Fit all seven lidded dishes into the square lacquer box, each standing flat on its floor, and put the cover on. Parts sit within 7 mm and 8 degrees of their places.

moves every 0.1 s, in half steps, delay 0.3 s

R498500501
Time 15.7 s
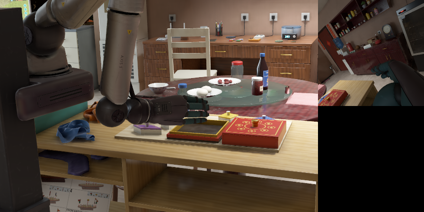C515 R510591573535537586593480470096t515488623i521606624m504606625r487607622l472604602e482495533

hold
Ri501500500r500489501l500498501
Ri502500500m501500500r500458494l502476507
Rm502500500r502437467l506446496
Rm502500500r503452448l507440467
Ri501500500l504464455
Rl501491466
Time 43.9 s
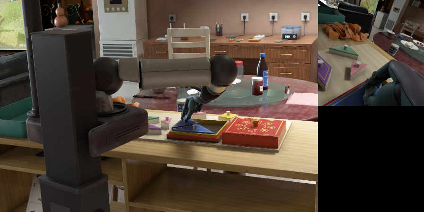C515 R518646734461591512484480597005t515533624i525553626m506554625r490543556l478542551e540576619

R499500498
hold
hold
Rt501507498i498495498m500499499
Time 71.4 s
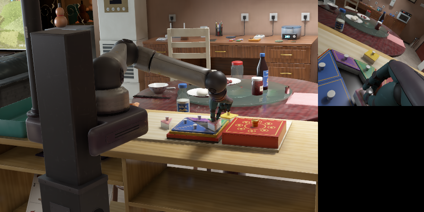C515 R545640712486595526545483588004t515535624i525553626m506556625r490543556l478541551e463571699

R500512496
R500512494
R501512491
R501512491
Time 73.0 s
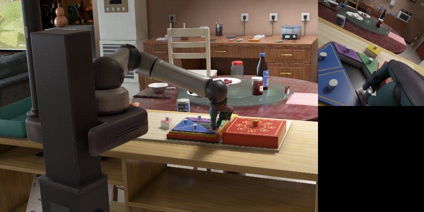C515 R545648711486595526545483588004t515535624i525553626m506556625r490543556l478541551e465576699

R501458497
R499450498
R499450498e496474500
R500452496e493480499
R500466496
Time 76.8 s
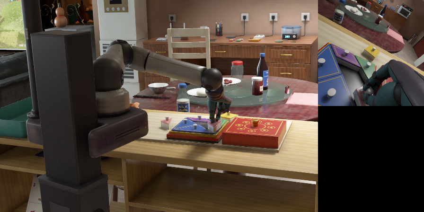C515 R544640713490598518547488588004t515535624i524552626m506556625r490543556l478541551e458572700

hold
hold
hold
R499500498497500499500
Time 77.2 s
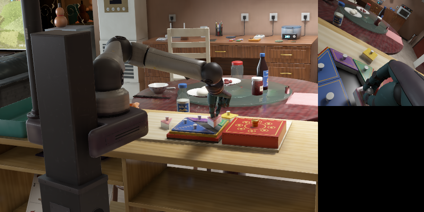C515 R544636712490598518547488588004t515535624i524552626m506556625r490543556l478541551e457569699

R500504500492500497500e486512502
R498508501487500495500
R499510503484502492500
R499510503482502493500
R499512503481502491500
R498512501484500494500
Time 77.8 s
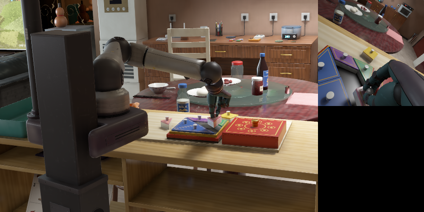C515 R544637713492599515547491588004t515535624i524552626m506556625r490543556l478541551e456570699

R499512498t500512496i498494498m500496498
R501512497
R501512497
R501512497
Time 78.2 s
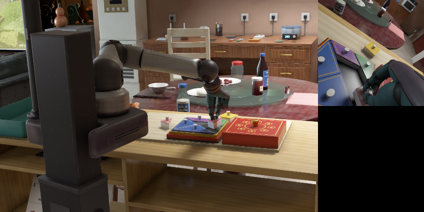C515 R544639713496600505547498588004t515535624i524552626m506556625r490543556l478541551e451572700

R499512498e497516503
R500512496e498518501
R500512496e498516501
R501512493e503510501
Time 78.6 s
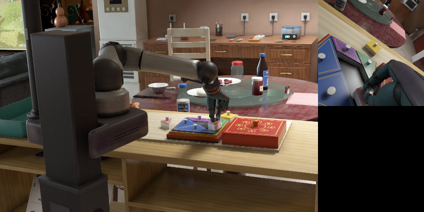C515 R544641713496600503547499588004t515536624i524553626m506556625r490543556l478541551e451573700

R501514493
R502514490
R501498497
hold
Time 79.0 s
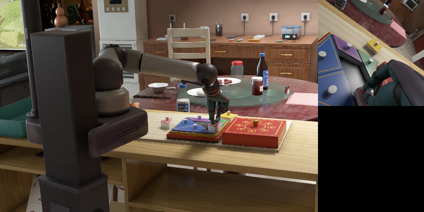C515 R544643713497600503547499588004t514535624i524552626m506556624r490543556l478541551e451576700

hold
hold
R499498498
hold
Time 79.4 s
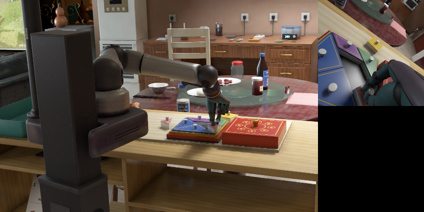C515 R544644712497600503547499588004t514535624i524551626m506557625r490543556l478541551e451576700

hold
R499490498
R501480497
R501470497
R501466497
R501464497i499496498m500494497
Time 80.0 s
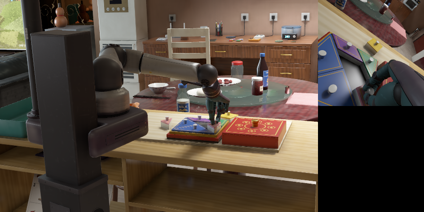C515 R544643713496600503547499588004t514535624i524551626m506557625r490543556l478541551e451575700

R499464498e497486499
R499472498
hold
hold
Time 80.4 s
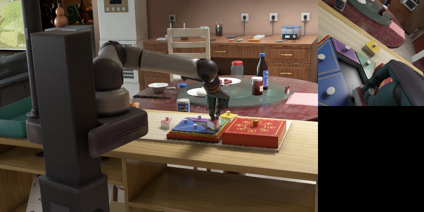C515 R544638713497600503547499588004t514535624i524552625m506557625r490543556l478541551e451572700

hold
hold
R501500497
R501504497499500498500
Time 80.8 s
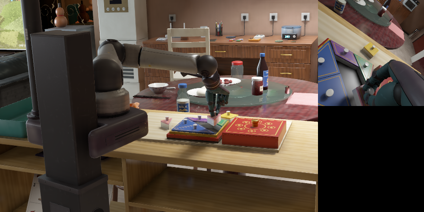C515 R544635713497600503547499588004t514536624i524552625m506557625r490543556l478541551e450571700

R501508497498498496500
R499510498
R498512496497498497500
R498512496497498497500
R501512497
R499512498498498496500
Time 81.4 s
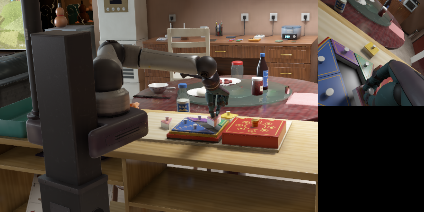C515 R544636713498600502546499589004t514536624i524552625m506557625r490543556l478541551e450572700

R499512498499498498500
R499512498499498498500
R501512497
R501512497i499497499
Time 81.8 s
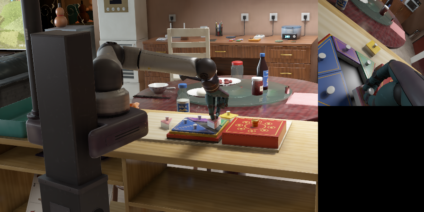C515 R544639713499600500545500589004t514536624i524552625m506557625r490543556l478541551e449573700

R501512497
R501512497
R500512496
R500512496e503514501
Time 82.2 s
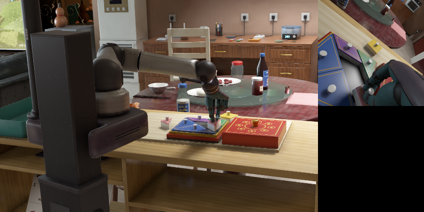C515 R544641713500600500545500589004t514536624i524552625m506557625r490543556l478541551e449574700

R501512493
R501512493
R501510493
R501510491
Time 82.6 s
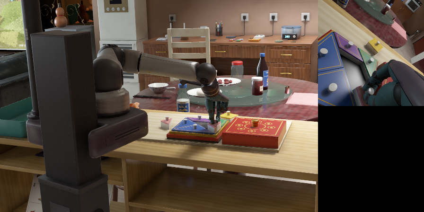C515 R544643712500600500545500589004t515536624i524552625m506557625r490543556l478541551e450575700

R502512490
R502512490
R501512493
R500510496
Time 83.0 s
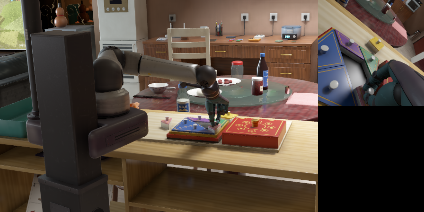C515 R544645712500600500545500589004t515536624i524552625m506557625r490543556l478541551e450577700

R500508496
R500506496t501507498i500497499m500495498
hold
hold
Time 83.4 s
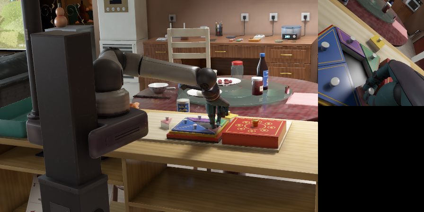C515 R544647711500600500545500589004t514536624i524552625m506557625r490543556l478541551e450578700

Ri499498500
hold
Rt500506498
R501496497t500503499i500499499m500498499
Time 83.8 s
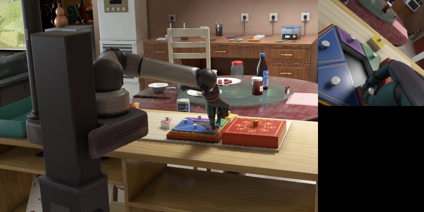C515 R544648711500600500545500590004t515536624i525552626m506557625r490543556l478541551e451579700

R501494497t500499500i500500499m500501500
R501492497t500497500i500504500m500503500
R499490498t500495500i500505500m500504500
R499486498t500486500i500518500m500514500r500499502l500499502
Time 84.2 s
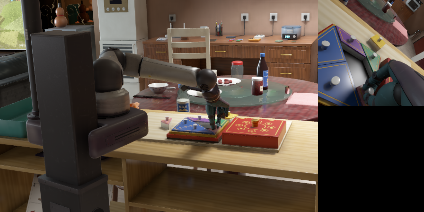C515 R544648711500600500545500589005t515535624i525553626m507558625r490543556l478541551e451578700

R499480498t500483500i500520500m500518500r500498506l501497503
R505462507503504501500t500490500i499515499m500511500r500499505l501498505e498484501
R511442521505508502500
R526438552510520504500i499501500r500500502l500500503
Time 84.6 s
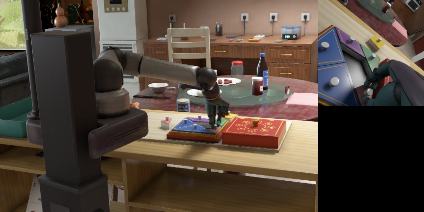C515 R544646711500600500545500589027t515525624i525565626m507568625r490542558l478541553e451578700

R542446584518532506500r500500502e511474500
R554466612523542508500r500500502l500500502e515488500
R561482629527548508500r500500502e520500500
R562494637530552505500l501500502e520506500
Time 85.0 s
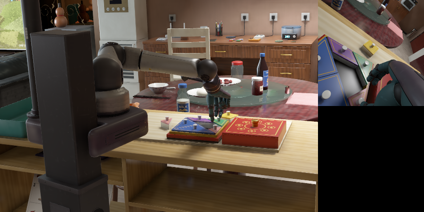C515 R546638716499600504550498587042t515518624i524575625m507576625r490541563l478539557e450574700

R563500639531552502500e524514501
R559508631530550500500r500499501e526520500
R554514623530546498500e526526500
R541518593523536499500
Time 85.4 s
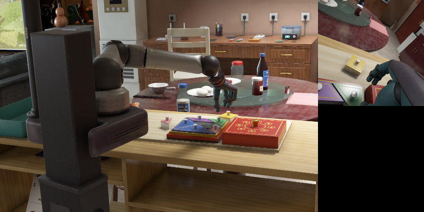C515 R556635737497598518571489570042t515518624i524575626m507576625r490541565l479539559e453572700

R526516563516526497500
R515510531
hold
hold
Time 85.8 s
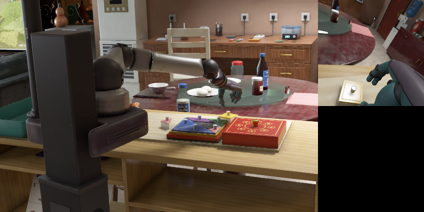C515 R565637756503595532585481549042t515518624i524575626m507576625r490540566l479539560e458575700

hold
hold
R499510507t500504500i500495500m500495500
R495522515
R494536522t500504500i500495500m500495500
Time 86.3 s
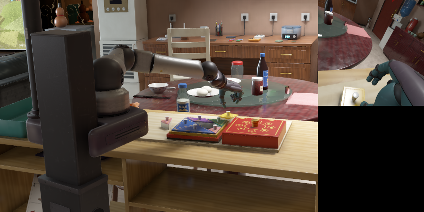C515 R566638759506594534587479544042t515518624i524575626m507576625r490540566l479539560e459576700

R492542523t500504500i500495500m500495500
R494542518i500495500m500495500
R497536512t500503500i500494500m500495500
R500526504t500504500i500494500m500495500e506524498
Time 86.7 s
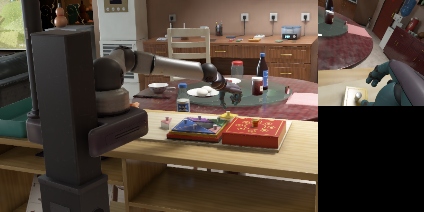C515 R566641761506594534587479545033t515522624i524570626m507571625r490540566l479539560e460578699

R500518500i500494500m500495500
Rt500504500i500494500m500495500
R499504498t500504500i500494500m500495500
R501502497t500504500i500494500m500495500
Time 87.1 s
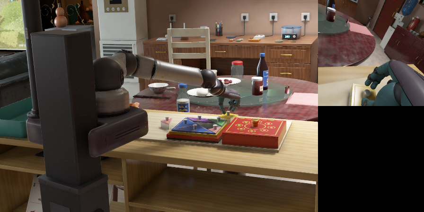C515 R565648764506594534587479545023t515526624i524563626m507564625r490540566l479539560e461581699

Rt500504500i500493499m500495500
R500502496t500504500i500499499m500495500
Rt500501500i500499499m500499500
Rt500505499i499496499m500498499l500500499
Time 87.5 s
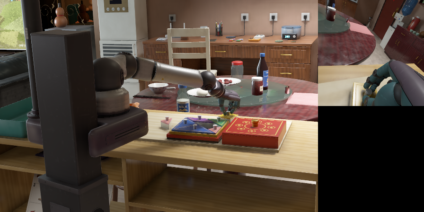C515 R565649764506594534587479545011t515531624i524556626m507558625r490540566l479539560e461583699

Rt501509497i498492498m499496497r500500497l500500497
Rt501510497m499495497l501500497
Rt501510497i498492497m499495497r500500497
R501494497r500500497l501501497
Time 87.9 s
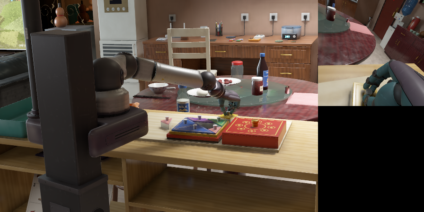C515 R565649764506594534587479545008t515532624i524555626m507556626r490540566l479539559e461583699

R501484497t501510497
R495462489500504500500r500500497l500500498
R487432473500508500500r500501497l500500498
R468412444502518499500l500500498
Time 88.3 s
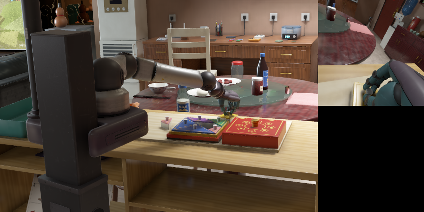C515 R565649764506594534587479545006t515533624i524553626m506555625r490540561l479539555e461583699

R447406410502528499500e391438498
R427424379500536500500t501511497r500501498l500501498
R417452359500542500500
R415478356500544500500e367458472
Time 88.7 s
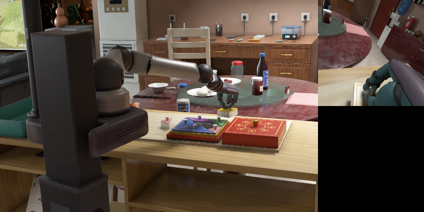C515 R563639759508594534589478539005t515533624i524553625m506555625r490541558l479540553e456577700

R419498358500544500500r499501499l500501499e382466467
R433514381498536501500e410480471
R453528414498526501500e437496479
R473536446498516501500
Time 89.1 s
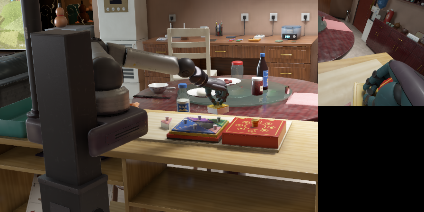C515 R550632739516593532596478518005t514534624i524553625m506555625r490542557l478541551e435568698

R488532472
R495522487
hold
hold
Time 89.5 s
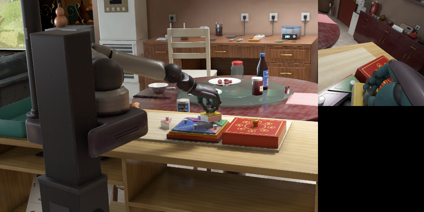C515 R542636725520594529597478504005t514534624i524553625m506555625r489542556l478541551e422567694

hold
R501498497
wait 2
R502500499501502502500
R504502498503502503500
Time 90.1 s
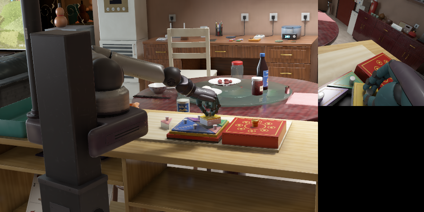C515 R542638724520594528598478504005t514534624i524553625m506555625r489542556l478541551e422569694

R504504500504502505500
R504506498506502504500
R504508498504502505500
R501510497
R501512497
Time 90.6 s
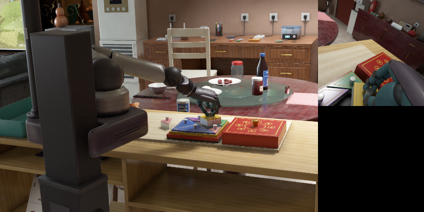C515 R542638725519594529598479503005t514534624i524553625m506555625r489542556l478541551e423568694

R501512497
R500512496
R500510496
R500510496
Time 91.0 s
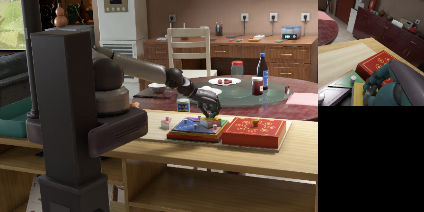C515 R542640725517594531598481501005t514534624i524553625m506555625r489542556l478541551e424569695

R501510497
R501512497
R502512495
R502512495
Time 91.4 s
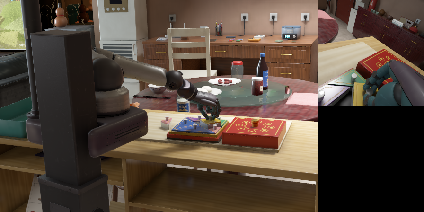C515 R542642725517594531598481501005t514534624i524553625m506555625r489542556l478541551e424571695

R502512495
R500512496
R500512496
R500510496
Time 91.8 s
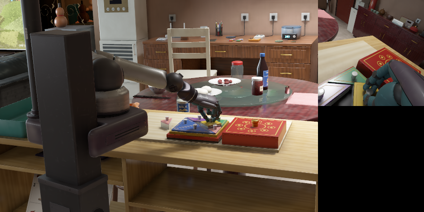C515 R543645725517594530598481501005t514534624i524553625m506555625r489542556l478541551e424573695

R501508497
R501504497
R501502497
hold
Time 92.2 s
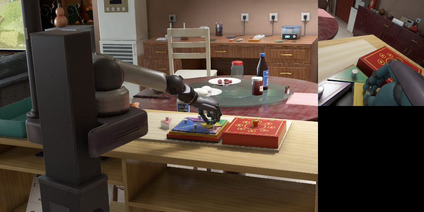C515 R543647724517594531598481501005t514534624i524553625m506555625r489542556l478541551e424575695

hold
Rt501505498i499496498m500498499
R499496498t499500500i500499500m500499500
R499494498t500498500i500502500m500502500
R499490498t500496500i500504500m500504500
R501484497t500490500i501517501m500512500r500499502l500499501
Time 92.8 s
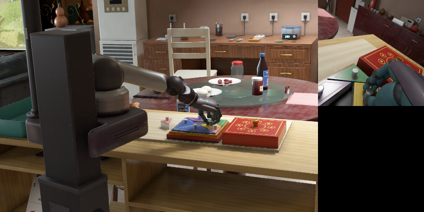C515 R543647724517594531598481501006t515533624i524553625m506555625r489542556l478541551e424576695

R499474498t501482500i500521500m500518500r501497503l501498505
R488456503500502500500t501489500i499516499r500499506l501499504
R472442512499504498500t500496500i499507499r500499504e481420486
R447442524499508498500m501502500r500500503l500499504e459426476
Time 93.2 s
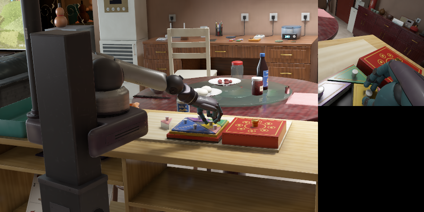C515 R543646725517594531598481501024t514525624i525564626m506564625r490542557l478541551e424575695

R428456535497512499500r500500502e437464468
R409472547497514499500t500501500r500500502l501500504e409532460
R392482558497518497500r500500502l501500502e392600450
R376492565495522498500r500500502
